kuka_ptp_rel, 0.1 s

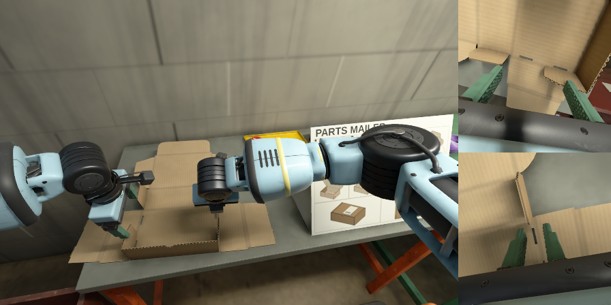R joints 108 16 -104 92 59 -73 89, 554 -45 50, 39 -4 -92, -9 -100 1, 26. L joints 112 41 -99 104 76 -74 -28, 527 184 95, 20 -2 -98, -98 7 -20, 94. Torso joints 433. Base. Head -10 40. Camera 182 -16 553, 76 -13 -64, -17 -98 0

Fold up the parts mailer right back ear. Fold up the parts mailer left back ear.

R: PTP_REL {A1 -0.20, A2 -1.90, A3 2.14, A4 -7.09, A5 7.19, A6 -2.76, A7 -7.21}
L: PTP_REL {A1 0.01, A2 0.04, A3 0.00, A4 0.06, A5 -0.01, A6 0.00, A7 0.02}
L: GRIP(95.0)
